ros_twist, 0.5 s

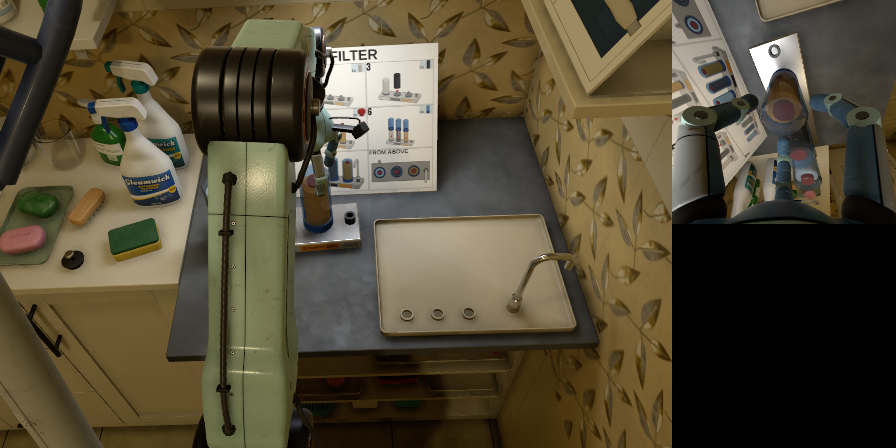R 490 160 171, 0 0 -100, -93 36 -1, 66, tips 0 -41 146, 35 21 147, -36 20 147. Base. Camera -166 -179 910, 58 27 -77, 37 -93 -4

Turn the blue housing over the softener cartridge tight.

twist: {linear: {x: 0.000, y: 0.001, z: -0.014}, angular: {x: -0.01, y: 0.00, z: 0.85}}
gripper: {position: 0.067}
thumb: {thumb_x: 0.000, thumb_y: 0.000, thumb_z: 0.000}
index: {index_x: 0.000, index_y: 0.000, index_z: 0.000}
middle: {middle_x: 0.000, middle_y: 0.000, middle_z: 0.000}
cmd_vel: {linear: {x: 0.000, y: 0.000}, angular: {z: 0.000}}
